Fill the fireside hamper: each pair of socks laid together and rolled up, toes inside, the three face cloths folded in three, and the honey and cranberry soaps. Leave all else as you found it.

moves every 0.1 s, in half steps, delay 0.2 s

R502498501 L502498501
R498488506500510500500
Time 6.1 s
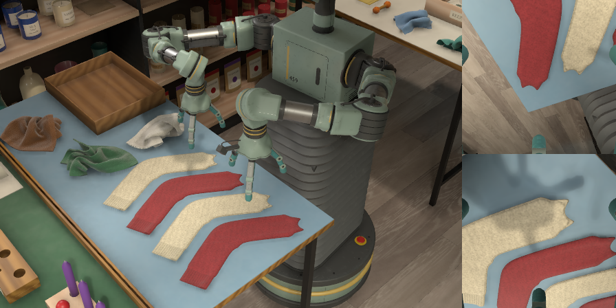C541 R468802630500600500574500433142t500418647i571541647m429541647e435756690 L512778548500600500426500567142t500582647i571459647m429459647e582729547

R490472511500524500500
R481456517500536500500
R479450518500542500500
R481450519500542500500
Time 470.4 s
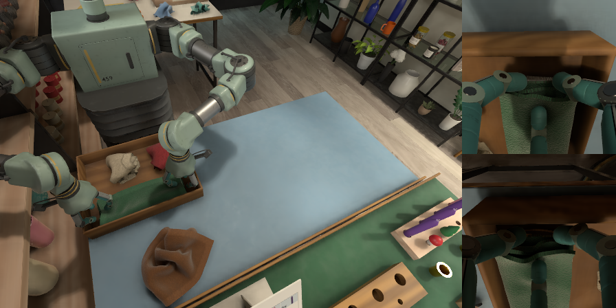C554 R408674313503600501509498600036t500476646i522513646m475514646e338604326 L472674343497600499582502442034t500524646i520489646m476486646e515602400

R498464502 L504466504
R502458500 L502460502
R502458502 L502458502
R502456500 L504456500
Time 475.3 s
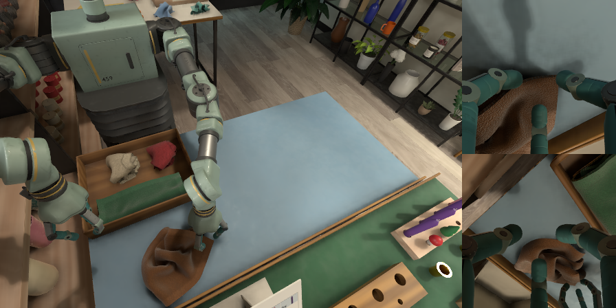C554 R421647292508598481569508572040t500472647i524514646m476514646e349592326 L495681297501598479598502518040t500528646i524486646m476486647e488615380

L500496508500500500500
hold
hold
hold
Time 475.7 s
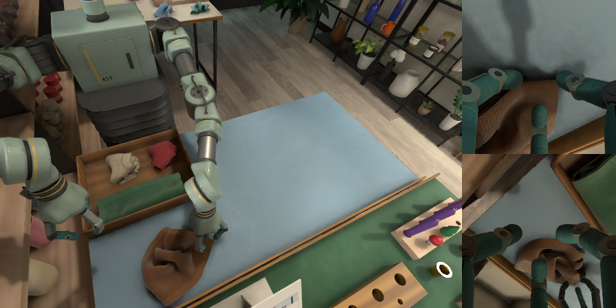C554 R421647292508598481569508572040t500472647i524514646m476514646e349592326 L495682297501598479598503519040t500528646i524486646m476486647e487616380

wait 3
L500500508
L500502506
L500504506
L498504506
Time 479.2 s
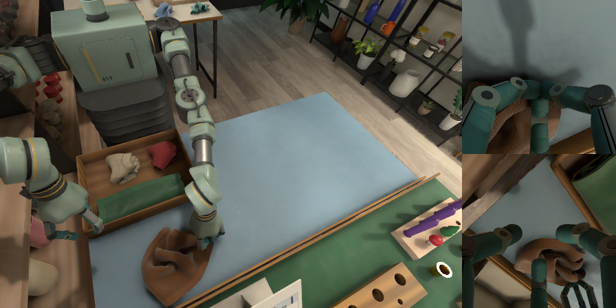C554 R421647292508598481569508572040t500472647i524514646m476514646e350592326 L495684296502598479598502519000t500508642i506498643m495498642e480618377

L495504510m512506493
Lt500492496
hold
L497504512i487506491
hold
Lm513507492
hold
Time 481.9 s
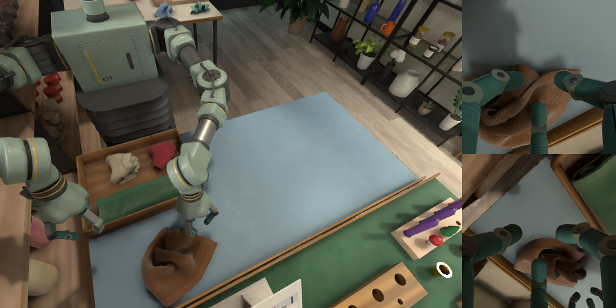C554 R421647292508598481569508572040t500472647i524514646m476514646e349592326 L487669305505599484597499526036t500527647i523487646m478487646e496606384

L456496497504492502500
L454500493504494502500
L454502493504494502500
L454500491504494502500
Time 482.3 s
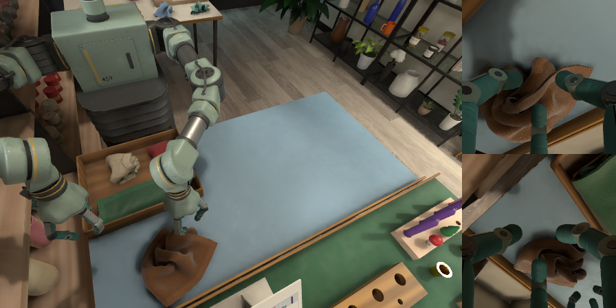C554 R421647292508598481569508572040t500472647i524514646m476514646e349592326 L480666305506599487595498532038t500527647i524486646m477486646e492603382

L456500493504492504500
L454500493504492504500
L454500493504492504500
L454500493504494502500
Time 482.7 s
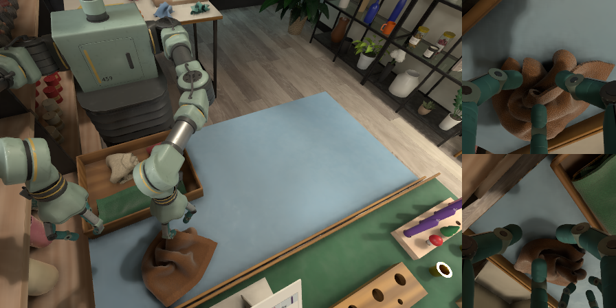C554 R421647292508598481569508572040t500472647i524514646m476514646e349592326 L472666303505599490593499536039t500527647i524486646m477486646e484604379

L456500493504494502500
L456500493502494502500
L466498498502494502500
L482498503
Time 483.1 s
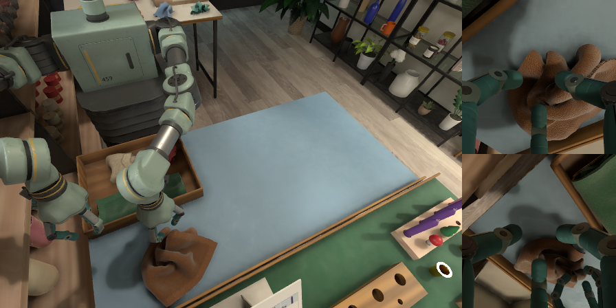C554 R421647292508598481569508572040t500472647i524514646m476514646e349592326 L463667301503600493592500540039t500527647i524486646m477486646e474605375

hold
hold
hold
hold
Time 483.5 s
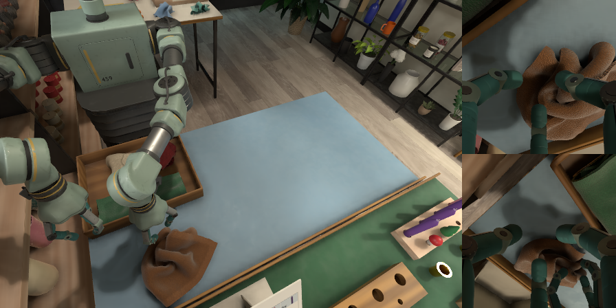C554 R421647292508598481569508572040t500472647i524514646m476514646e350592326 L460667300503600494591500542039t500527647i524486646m477486646e469605374

hold
hold
L501496510
hold
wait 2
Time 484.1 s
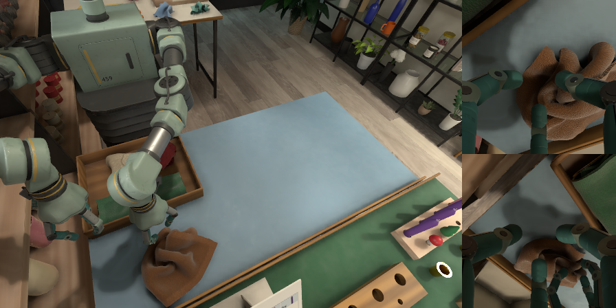C554 R421647292508598481569508572040t500472647i524514646m476514646e350592326 L460667300503600494591500542039t500527647i524486646m477486646e469605374

L500500508
L500512506
L500526506
L500536506
L500538506
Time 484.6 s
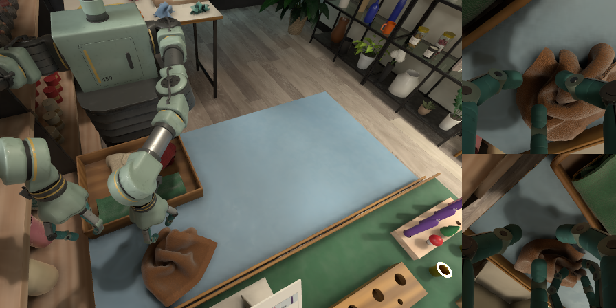C554 R421647292508598481569508572040t500472647i524514646m476514646e350592326 L460668300503600494591500542039t500527647i524486646m477486646e470605374

L500540506
L500538506
L500538508
L500534508
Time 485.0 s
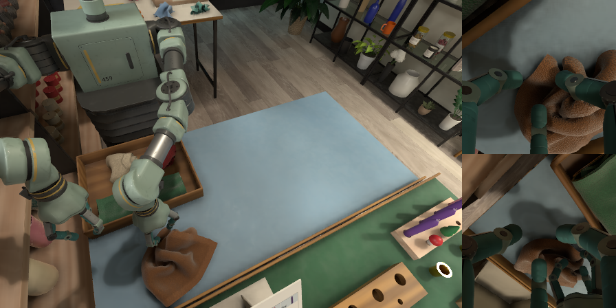C554 R421647292508598481569508572040t500472647i524514646m476514646e350592326 L460675300503600494591500542039t500527647i524486646m477486646e469610374

L500524508
hold
hold
hold
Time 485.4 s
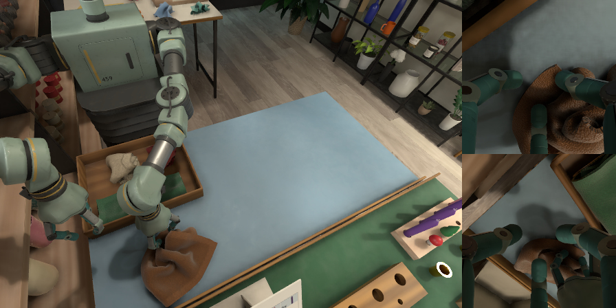C554 R421647292508598481569508572040t500472647i524514646m476514646e350592326 L460682300503600494591500542038t500527647i524486646m477486646e468614374

hold
L502498506
L502500506
L500504506
L500504506
L500504506m499500501
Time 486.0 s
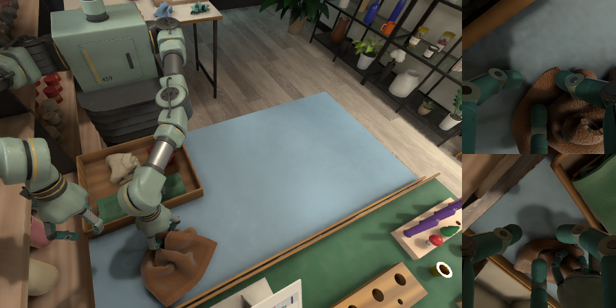C554 R421647292508598481569508572040t500472647i524514646m476514646e350592326 L460682300503600494591500542038t500527647i524486646m477486646e468615374

hold
hold
Lt500497500i498501500m502501500
Lt500495499i494503498m506503498
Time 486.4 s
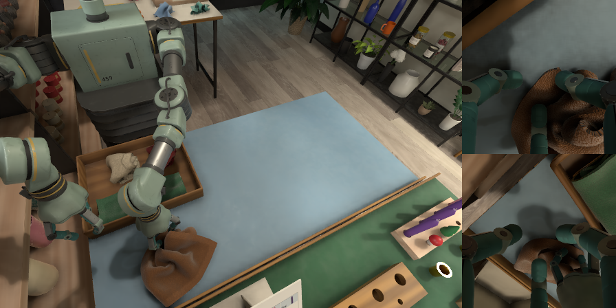C554 R421647292508598481569508572040t500472647i524514646m476514646e350592326 L460683300503600494591500542038t500527646i524486646m477487646e467615374

L502504508t500489496i486508494m514508494
L500502508t500485494i480511491m520512490
Lt500489496i486508494m514508493
L500498508t500496499i496503499m505503499
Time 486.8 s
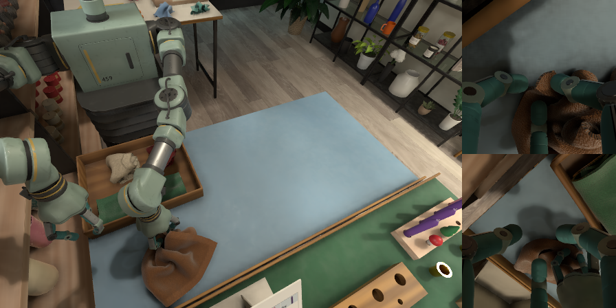C554 R421647292508598481569508572040t500472647i524514646m476514646e350592326 L460683300503600494591500542020t500519644i515491643m485491643e467615374

L500500508t500501502i501499502m500499502
Lt500502502i503498503m498498503
Li503498503m497498503
L502502506t500503502i503498502m497498502
Lm497498502
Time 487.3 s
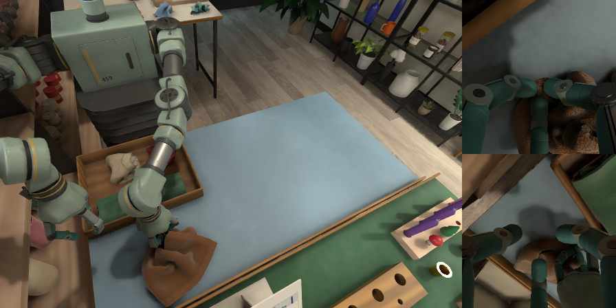C554 R421647292508598481569508572040t500472647i524514646m476514646e350592326 L460684300503600494591500542010t500514643i511494643m490494643e467616374

Lt500503502i502498501m497498502
Li502499501m496498502
Lt500504502i502499501m496497502
Lt500505503i503498502m495497503
Lt500502502i499501500m500500501
L500502508t500498500i494503498m505503498
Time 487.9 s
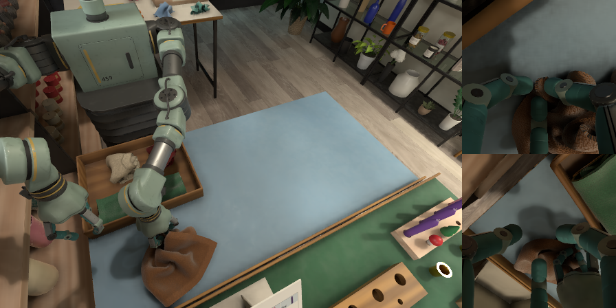C554 R421647292508598481569508572040t500472647i524514646m476514646e350592326 L460683300503600494591500542015t500515644i514492645m488493645e467616374

Lt500496498i491505496m508505496
L500502508t500495498i492505496m508505496
Lt500491496i488507493m512507493
Lt500490496i486508492m514508492
Li486507492
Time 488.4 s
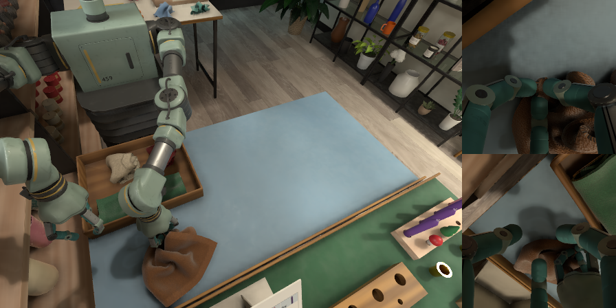C554 R421647292508598481569508572040t500472647i524514646m476514646e350592326 L460684300503600494591500542007t500513644i510495644m491495643e467616374

Lt500490495m515508491
Lt500489495
L502504506
hold
L500502508i486506492
hold
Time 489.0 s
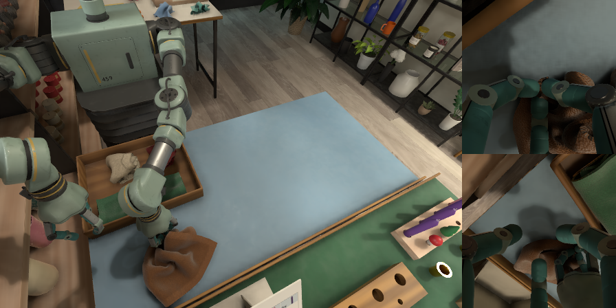C554 R421647292508598481569508572040t500472647i524514646m476514646e350592326 L460683300503600494591500542004t500512644i509497643m491495644e467615374

hold
hold
hold
hold
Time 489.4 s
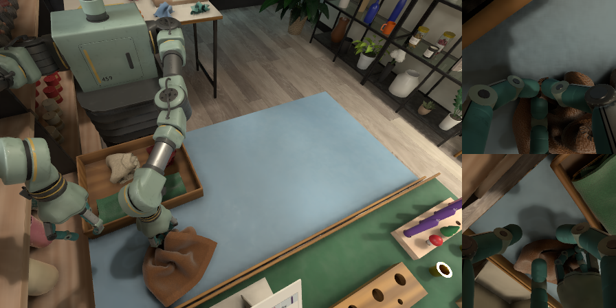C554 R421647292508598481569508572040t500472647i524514646m476514646e350592326 L460683300503600494591500542004t500511644i509497643m491495644e467615374

L500480506
L500464508
L500448506m516509490
L502442508t500489494
L502434508
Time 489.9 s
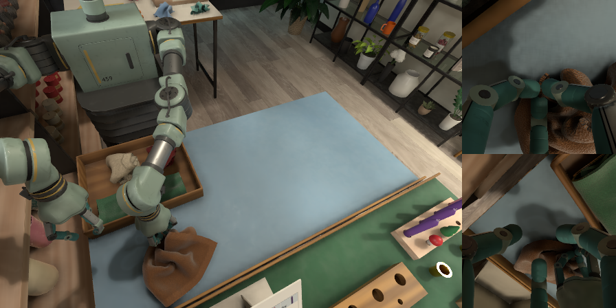C554 R421647292508598481569508572040t500472647i524514646m476514646e350592326 L460680300503600494591500542003t500511644i508497642m492495644e468614374

L503430510m513509491
L501428510i487506492
L502428508
L502428508
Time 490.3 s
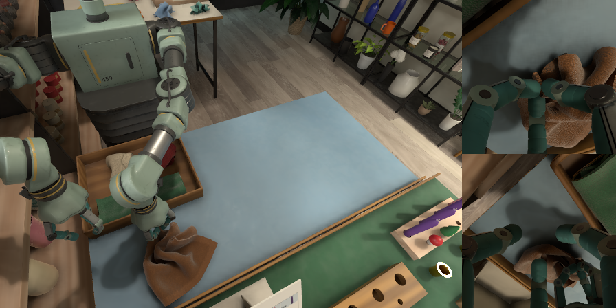C554 R421647292508598481569508572040t500472647i524514646m476514646e349592326 L460669300503600494591500542001t500511644i507497642m496495642e470607374

L504432508
L504452508
L502476508
hold
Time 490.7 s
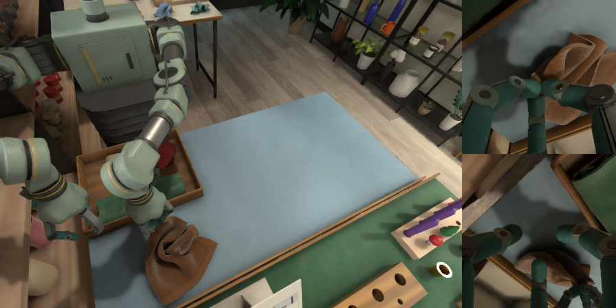C554 R421647292508598481569508572040t500472647i524514646m476514646e349592326 L460656301503600494591500542001t500511644i507498642m496495642e470599375

hold
hold
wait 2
L503464510494500498500
L505428512490500495500
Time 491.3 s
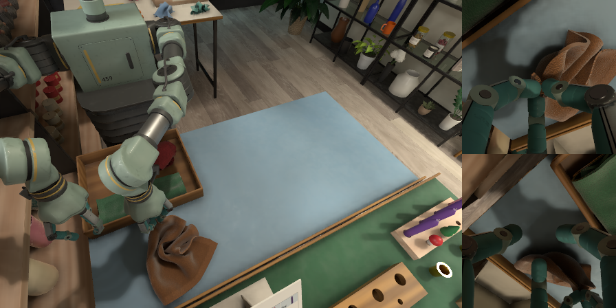C554 R421647292508598481569508572040t500472647i524514646m476514646e350592326 L460655301503600494591500542001t500511644i507498642m496495642e469598375

L509400515486500495500
L507400514488500495500
L507400512488500495500
L507400512488500493500
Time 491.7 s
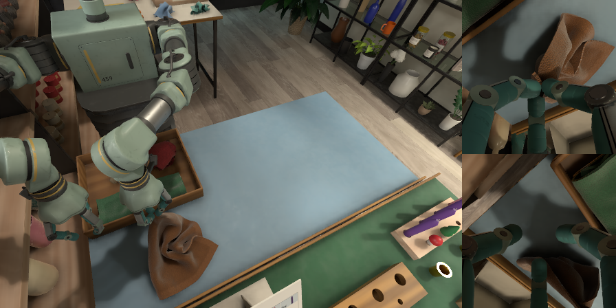C554 R421647292508598481569508572040t500472647i524514646m476514646e350592326 L461643302505599488591500542001t500511644i507498642m496495642e474591377

L507400512486500493500
L509402515486500493500
L513406525484500493500
L516412535482500493500
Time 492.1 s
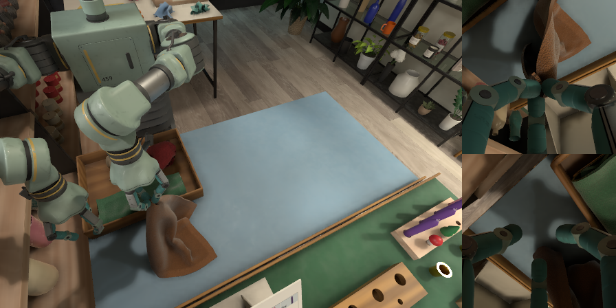C554 R421647292508598481569508572040t500472647i524514646m476514646e349592326 L462625303509598480591500542001t500511644i507498642m496495642e477580381

L520416543480500493500
L519416545480500491500
L519416547480500491500
L517416545480500491500
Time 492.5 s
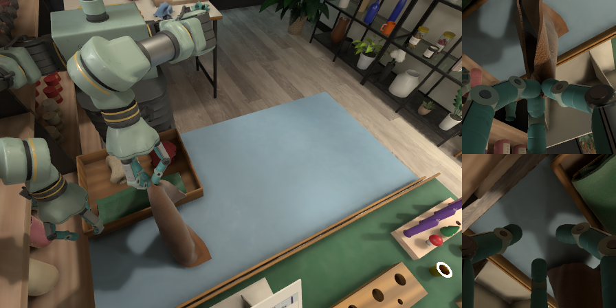C554 R421647292508598481569508572040t500472647i524514646m476514646e350592326 L465610308514594470591500542001t500511644i507498642m497495642e484569389

L519416545480500491500
L519418545480500491500
L521430553484500493500
L521442559488500495500
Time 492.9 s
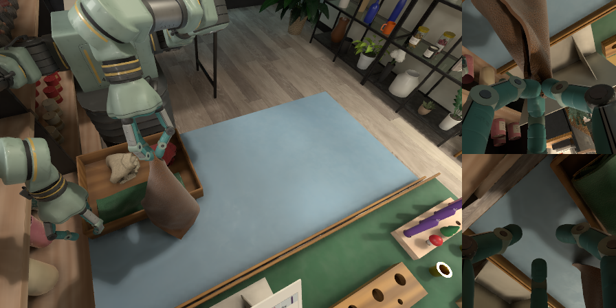C554 R421647292508598481569508572040t500472647i524514646m476514646e349592326 L469594315519589458591500542001t500511644i507498642m497495642e491560398

L522450563490500495500
L522452563490500495500
L522454565490500495500
L521456561490500495500
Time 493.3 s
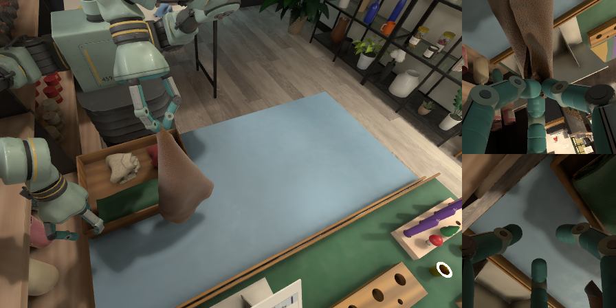C554 R421647292508598481569508572040t500472647i524514646m476514646e350592326 L473584325522584451591500542001t500511644i507498642m497495642e498554408

L514470543
L507484522
hold
hold
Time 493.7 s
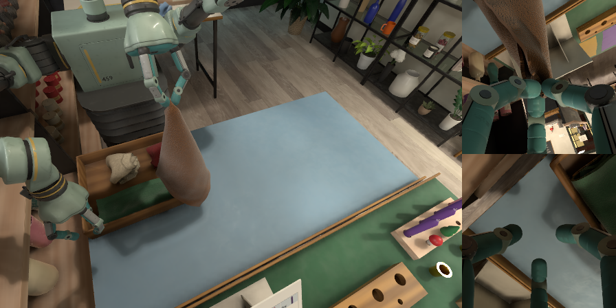C554 R421647292508598481569508572040t500472647i524514646m476514646e350592326 L476577334524581446591500542001t500511644i507498642m497495642e504550418

hold
hold
hold
L498496502
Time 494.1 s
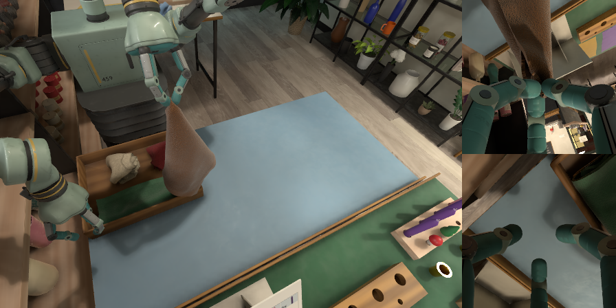C554 R421647292508598481569508572040t500472647i524514646m476514646e350592326 L477577334524581447591500542001t500511644i507498642m497495642e504550419

L498496500
hold
hold
hold
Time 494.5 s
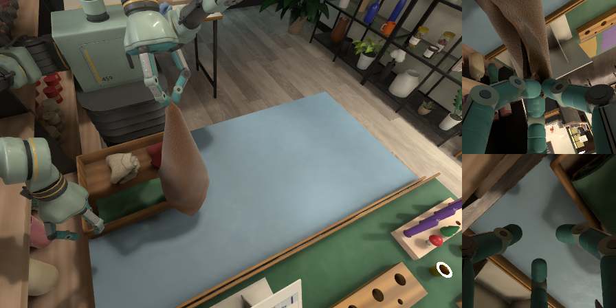C554 R421647292508598481569508572040t500472647i524514646m476514646e350592326 L476577334524581447591500542001t500511644i507498642m497495642e504550419

hold
hold
hold
hold
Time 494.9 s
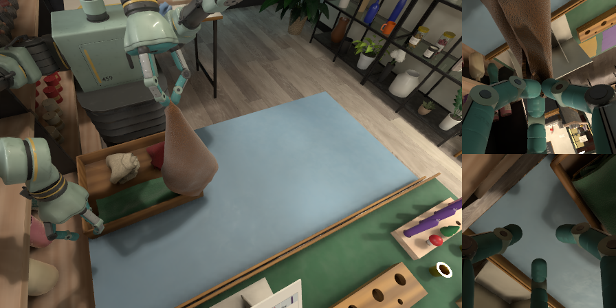C554 R421647292508598481569508572040t500472647i524514646m476514646e350592326 L476577334524581447591500542001t500511644i507498642m497495642e503550418

hold
hold
hold
hold
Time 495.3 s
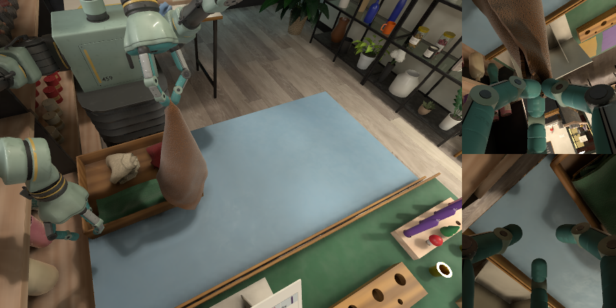C554 R421647292508598481569508572040t500472647i524514646m476514646e350592326 L476577334524581447591500542001t500511644i507498642m497495642e503550418

hold
hold
hold
hold
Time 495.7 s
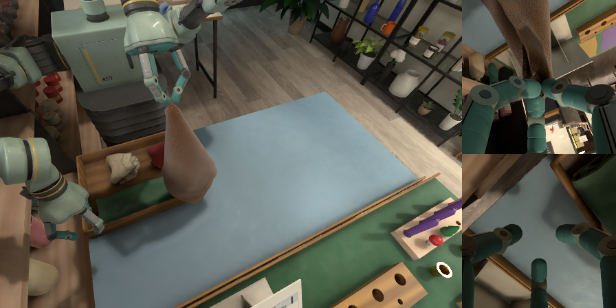C554 R421647292508598481569508572040t500472647i524514646m476514646e350592326 L476577334524581447591500542001t500511644i507498642m497495642e503550418

hold
hold
hold
hold
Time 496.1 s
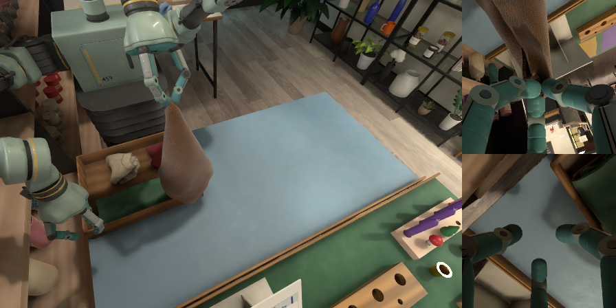C554 R421647292508598481569508572040t500472647i524514646m476514646e350592326 L476577334524581447591500542001t500511644i507498642m497495642e503550418

hold
hold
hold
hold
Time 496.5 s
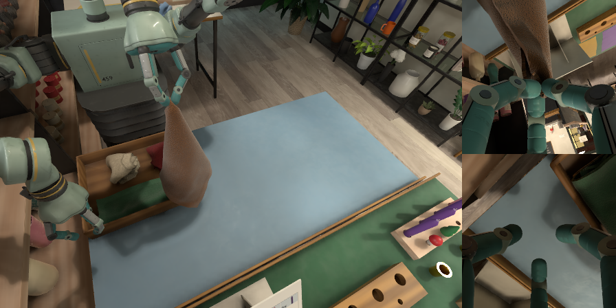C554 R421647292508598481569508572040t500472647i524514646m476514646e350592326 L476577334524581447591500542001t500511644i507498642m497495642e503550418

hold
hold
hold
hold
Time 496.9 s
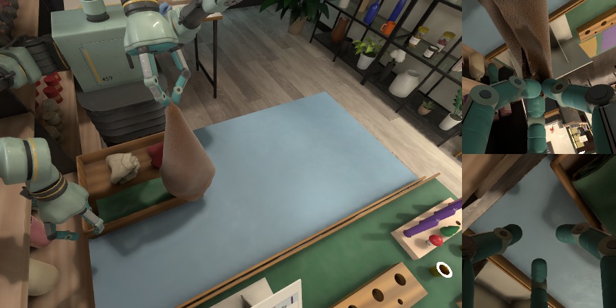C554 R421647292508598481569508572040t500472647i524514646m476514646e350592326 L476577334524581447591500542001t500511644i507498642m497495642e503550418

hold
hold
hold
hold
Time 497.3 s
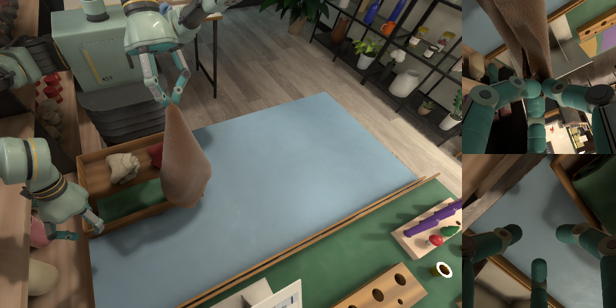C554 R421647292508598481569508572040t500472647i524514646m476514646e350592326 L476577334524581447591500542001t500511644i507498642m497495642e503550418

hold
hold
hold
hold
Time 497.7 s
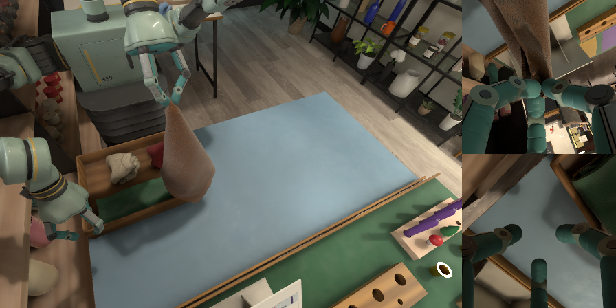C554 R421647292508598481569508572040t500472647i524514646m476514646e350592326 L476577334524581447591500542001t500511644i507498642m497495642e503550418

hold
hold
B500503500
B500510500
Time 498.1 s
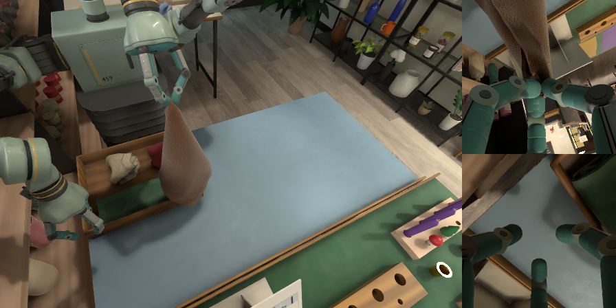C554 R421647292508598481569508572040t500472647i524514646m476514646e350592326 L476577334524581447591500542001t500511644i507498642m497495642e503550418

L502498504 B500519500
B500527499
B500534499
B501542499
